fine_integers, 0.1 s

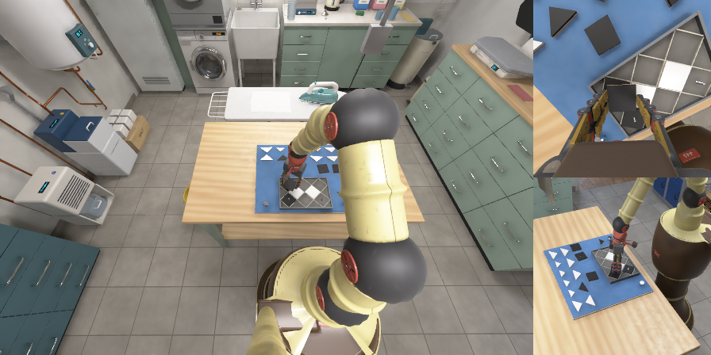R 518 66 963, 1 1 -100, -51 -86 -1, 57. Base. Camera 46 193 1806, 51 0 -86, 0 -100 0
51794,6643,96266,-30234,8226,-51,5725,0,0,0

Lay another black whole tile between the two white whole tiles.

47453,2021,96132,-29653,10484,41,5261,0,-1,-1
